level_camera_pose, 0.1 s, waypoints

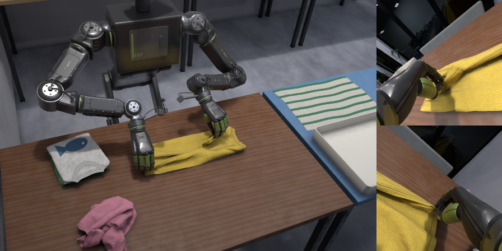R -84 1105 967, 10 97 -24, 34 -26 -91, 0, tips 15 41 123, 21 56 125, 4 54 125, -13 51 121, -27 53 110. L 174 1095 1143, 18 95 -24, -58 30 75, 0, tips 16 -43 122, 21 -57 124, 4 -56 124, -12 -54 122, -27 -56 109. Base. Camera 1138, 4 68 74, 100 -6 0
R479776492510597476534474409000t500500500i500500500m500500500r500500500l500500500 L543774536518595476442530575000t500500500i500500500m500500500r500500500l500500500 B500500500

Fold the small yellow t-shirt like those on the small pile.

R479777492509597477534475409000t500506498i499496498m500498499 L543775537520595474440533573000t500499499i500503499
